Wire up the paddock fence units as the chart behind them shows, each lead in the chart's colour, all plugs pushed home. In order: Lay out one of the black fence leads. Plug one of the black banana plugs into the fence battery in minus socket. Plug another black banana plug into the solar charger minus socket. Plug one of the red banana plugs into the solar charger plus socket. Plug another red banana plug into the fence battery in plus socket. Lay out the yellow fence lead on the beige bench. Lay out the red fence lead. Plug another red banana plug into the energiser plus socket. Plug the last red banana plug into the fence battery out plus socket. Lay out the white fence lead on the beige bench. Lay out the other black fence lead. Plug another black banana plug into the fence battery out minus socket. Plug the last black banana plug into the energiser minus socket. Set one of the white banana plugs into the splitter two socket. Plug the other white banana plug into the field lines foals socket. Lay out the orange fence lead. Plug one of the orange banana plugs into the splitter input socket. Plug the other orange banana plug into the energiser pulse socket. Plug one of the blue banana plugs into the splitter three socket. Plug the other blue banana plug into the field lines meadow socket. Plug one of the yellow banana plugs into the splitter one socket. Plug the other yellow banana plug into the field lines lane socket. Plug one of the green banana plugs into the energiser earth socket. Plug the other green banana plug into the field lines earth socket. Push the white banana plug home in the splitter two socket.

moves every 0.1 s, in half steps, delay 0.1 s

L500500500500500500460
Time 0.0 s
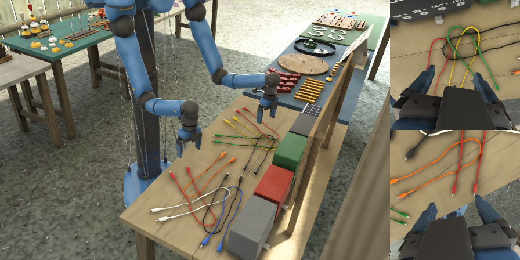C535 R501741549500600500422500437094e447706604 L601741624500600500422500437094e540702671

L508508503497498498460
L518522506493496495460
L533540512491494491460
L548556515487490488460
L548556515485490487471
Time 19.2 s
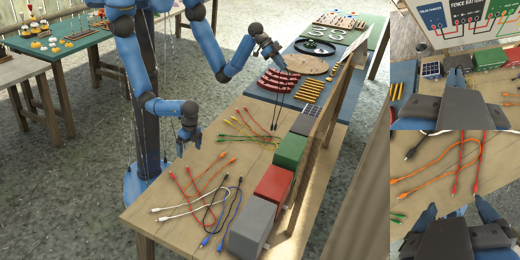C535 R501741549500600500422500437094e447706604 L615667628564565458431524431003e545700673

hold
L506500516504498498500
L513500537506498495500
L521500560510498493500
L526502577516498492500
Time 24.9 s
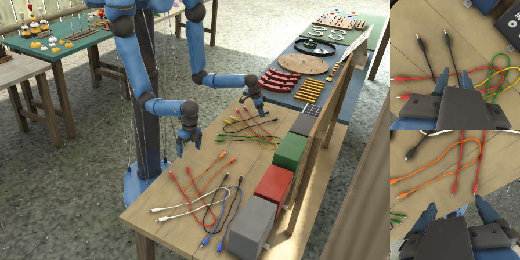C535 R501741549500600500422500437094e447706604 L607754659538592505511500401030e516714693

L584502538501454496500
L563502528500464497500
L534502517501480498500
hold
hold
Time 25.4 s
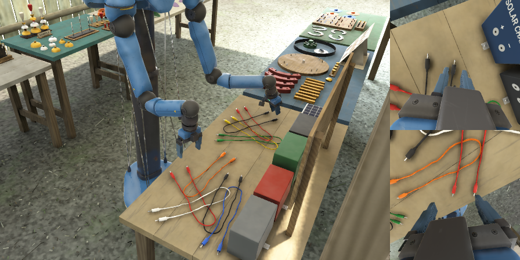C535 R501741549500600500422500437094e447706604 L627755668536591519548500412030e533709688

L498498499
hold
hold
L502520501
L503540502500498500500
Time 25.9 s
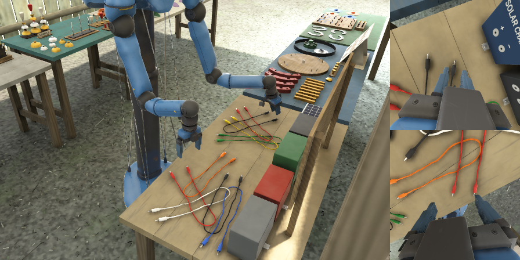C535 R501741549500600500422500437094e447706604 L627755668536591519547500412030e533709687

L502550504
L503550502
L503544502
L502534501498500499470
L500518500
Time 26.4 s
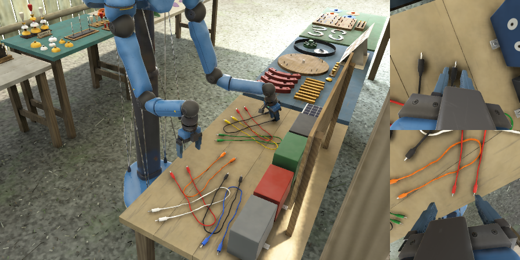C535 R501741549500600500422500437094e447706604 L628768669536591520548500412030e533709688

hold
hold
L501504498
hold
hold
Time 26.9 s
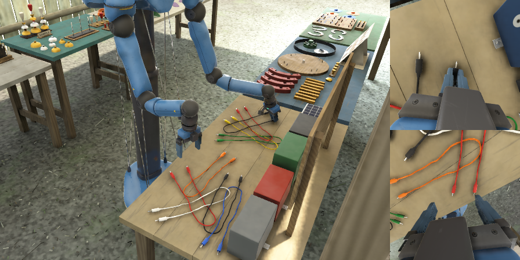C535 R500741549500600500422500437094e447706604 L628769669536591520548500412012e533709688

hold
L501480498499504502500
L501452496499512502500
L500428480500524500500
L494422457500538500500
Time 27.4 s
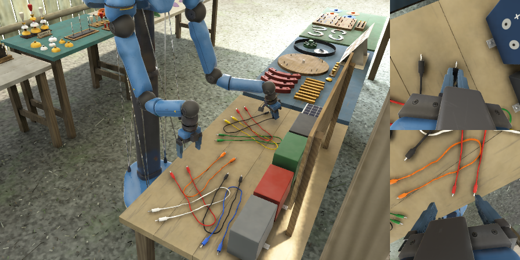C535 R501741549500600500422500437094e447706604 L628762668537592517542500409012e533709688

L490440421502552501500
L486468392500564503500
L485488376499570502500
L486498375499570502500
L497508384499564502500
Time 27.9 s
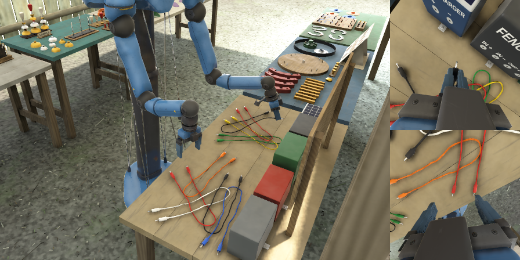C535 R501741549500600500422500437094e447706604 L625752642539592496488500401012e532709684

L508520403499556502500
L518528434500540500500
L524530466500524500500
L517520487498512499500
hold
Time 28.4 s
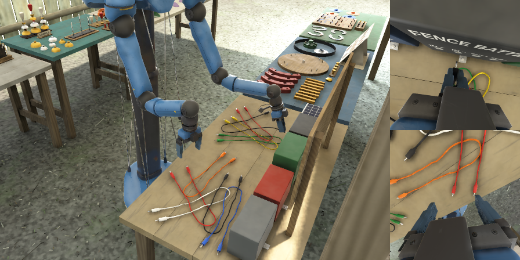C535 R501741549500600500422500437094e447706604 L628758623534592481451500413012e540704676

hold
hold
hold
hold
L513500495500500503500
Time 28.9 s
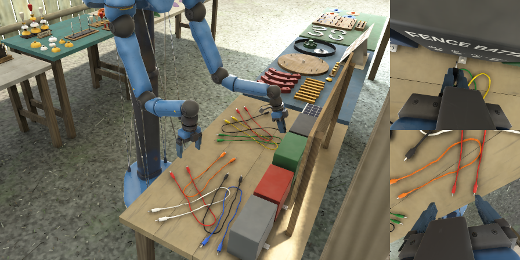C535 R501741549500600500422500437094e447706604 L628758623534592481450500413012e541704677

L525500489
L527500487
L521500488
L521498488
L526498484500498497500
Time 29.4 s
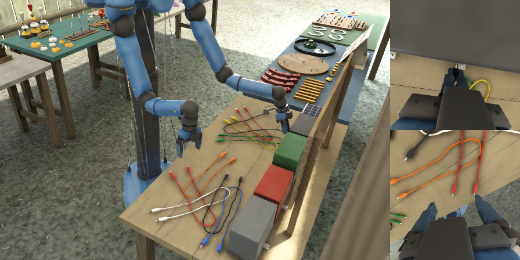C535 R501741549500600500422500437094e447706604 L634758620533593481450500413012e546700673

L529498484498500496500
L530498482495500494500
L526498484
L521498488
L509498494498500496500
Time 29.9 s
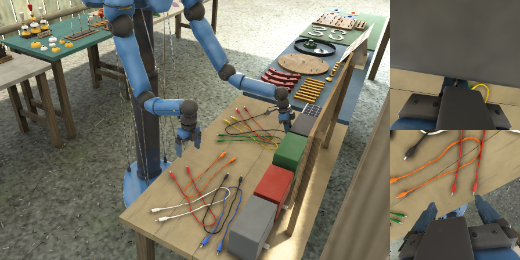C535 R500740550500600500422500437094e447706604 L636758619533593481451500413012e550696671

L497498500500500497500
L493498503500500500500
L494498501
hold
hold
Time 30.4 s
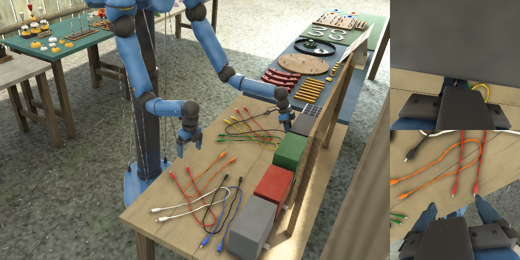C535 R501741549500600500422500437094e447706604 L636758619533592481451500413012e549698672

L496498499500502500518
hold
L494498501500500500500
hold
hold
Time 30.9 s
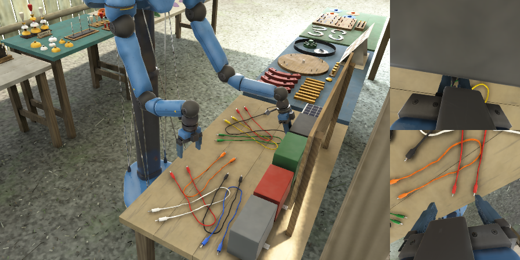C535 R501741549500600500422500437094e447706604 L636758619533592481451500413028e548698672

hold
L500496500
L500480500
L496462502
L483446510
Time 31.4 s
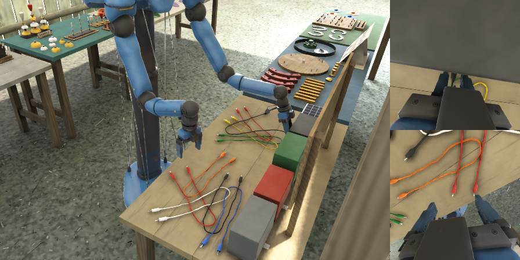C535 R501741549500600500422500437094e447706604 L635755619533592481451500413030e548698672

L469442519
L465450522
L470464518
L483482510
hold
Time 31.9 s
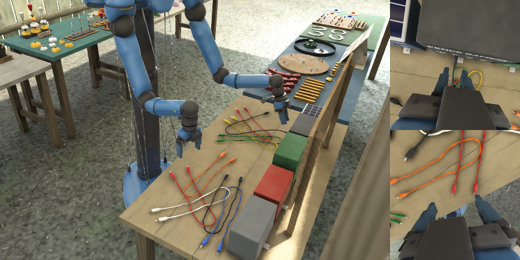C535 R500741549500600500422500437094e447706604 L628742623533592481451500413030e542703676

hold
hold
hold
L496500526500486500500
L492504559498470499500
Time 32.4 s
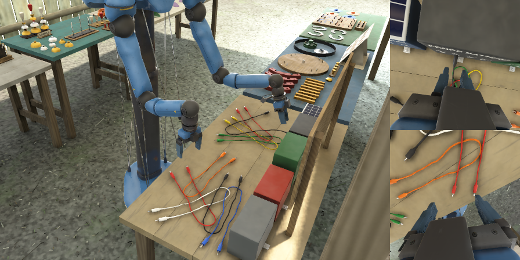C535 R501741549500600500422500437094e447706604 L628743624533592482452500412030e542703676

R499498502 L489512588498454499500
L488514607500444500500
L486516616501438498500
L485520617501436498500
L484522619501436498500
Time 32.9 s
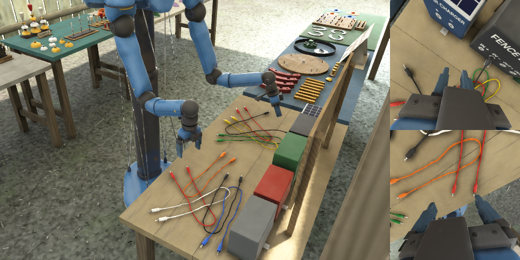C535 R501740549500600500422500437094e447706604 L624747654539592501505500400030e531710687

L484522619501438498500
L483524616501438498500
L484526609501442498500
L486522591501452498500
L488518568502464501500
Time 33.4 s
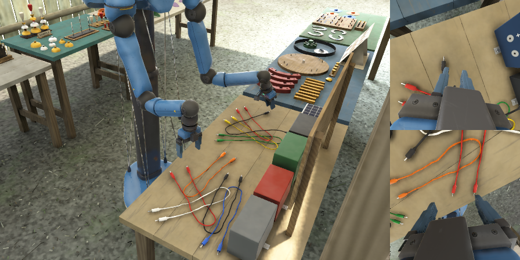C535 R501741549500600500422500437094e447706604 L620753681535591521553499415030e525712693

L494510535502480501500
L497502510
hold
L500498500500500500500
hold
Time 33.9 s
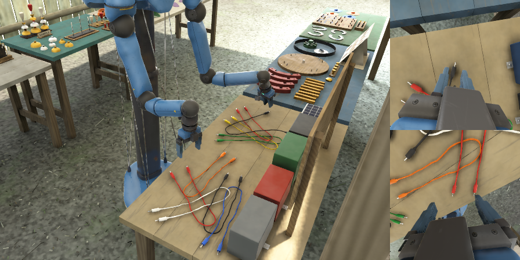C535 R501741549500600500422500437094e447706604 L619755688531591526563500423030e524712694

L500500500
L498510499500502500500
L498528499500506500500
L498544499500510500500
L498552499500512500500
L498550499
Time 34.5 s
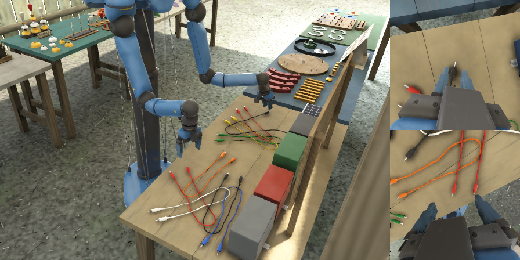C535 R501741549500600500422500437094e447706604 L619760688532591524560500420030e523713695

L500540500501504498500
L500526500501502498470
hold
hold
hold
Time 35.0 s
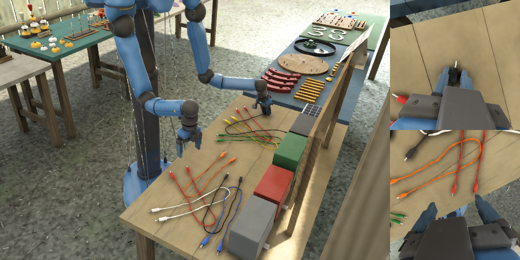C535 R500740549500600500422500437094e447706604 L619769688534591524557500418030e522713695

hold
hold
hold
hold
L499484502499504502500
L502460501499510502500
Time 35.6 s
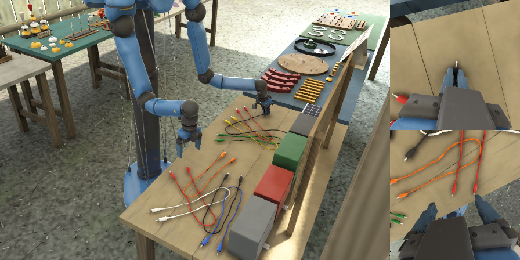C535 R501741549500600500422500437094e447706604 L619768688534591523556500417012e522713695

L510436493500520500500
L520426480500532500500
L534438463500546500500
L549458449499556502500
L557480440499562502500
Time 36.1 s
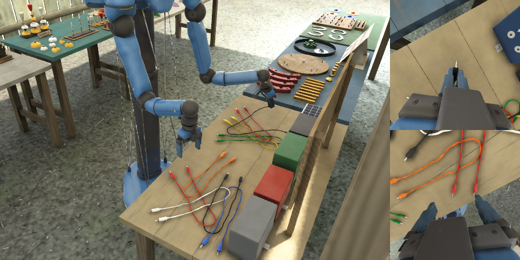C535 R500740549500600500422500437094e447706604 L624753682539591512529500404012e524712695

L563494437500564500500
L563498437500564500500
L560500437499562502500
L556510442499556502500
L552522451500548500500
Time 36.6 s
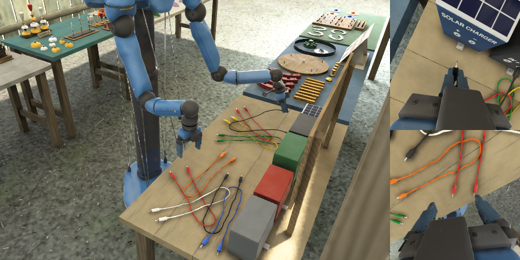C535 R501741549500600500422500437094e447706604 L643753663536592487467500406012e544705690

L542528466500534500500
L530528479500520500500
L516518492
hold
hold
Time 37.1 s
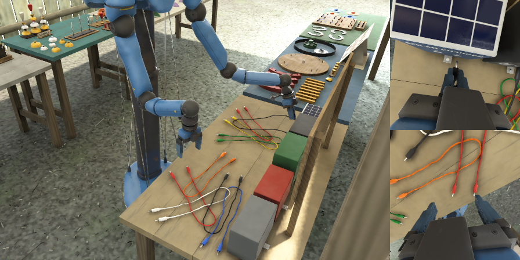C535 R501741549500600500422500437094e447706604 L650758658534592481451500413012e552700688

hold
hold
L500500500
L501500498
L508500496
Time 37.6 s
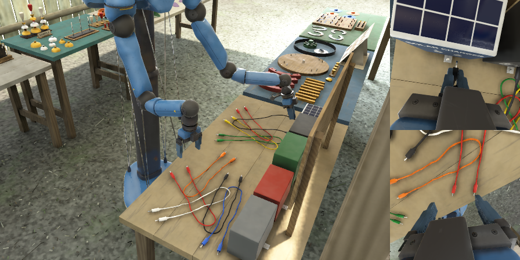C535 R501741549500600500422500437094e447706604 L650758658534592481451500413012e552700688

L516500492
L518500488500502500500
L518500488
L521498488
L526500484500500497500
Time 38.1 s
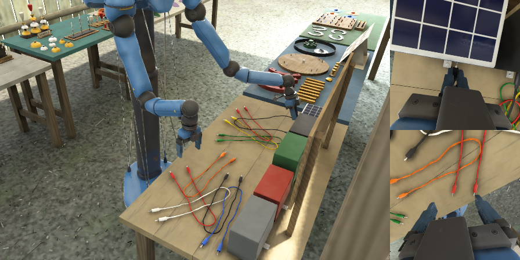C535 R500740549500600500422500437094e447706604 L654758656533592481450500413012e557697687

L527500483498500496500
L527498483496500495500
L525498486
L522498486
L509498494498500496500
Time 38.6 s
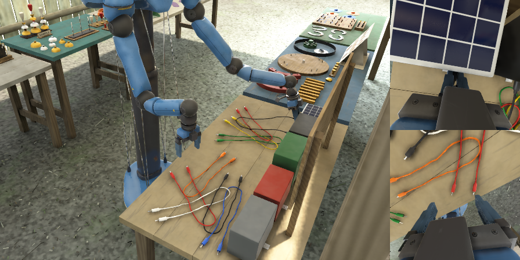C535 R500740550501600500422500437094e447706604 L656758654533592481451500413012e561692685

L497498500500500497500
L494498501500500500500
hold
hold
hold
